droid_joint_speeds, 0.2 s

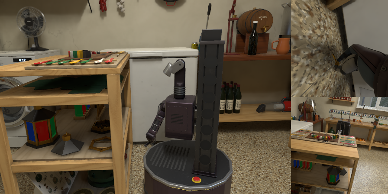R joints 55 56 -120 85 27 -69 111, 333 -443 35, -36 -32 -87, 69 -73 -2, 4, tips 13 28 104, 14 51 104, 6 37 55, -9 35 49, -18 34 45. Torso joints 39. Base. Camera -140 1135 944, 31 -91 -27, -95 -32 -2

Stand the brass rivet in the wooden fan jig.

[-0.09, 0.40, 0.11, 0.26, -0.49, 0.56, 0.41, 1.00, 0.000, 0.000, 0.000, 0.000, 0.000, 0.000, 0.000, 0.000, 0.000, 0.000, 0.000, 0.000, 0.000, 0.000, 0.000, 0.000, 0.000, 0.000, 0.00]
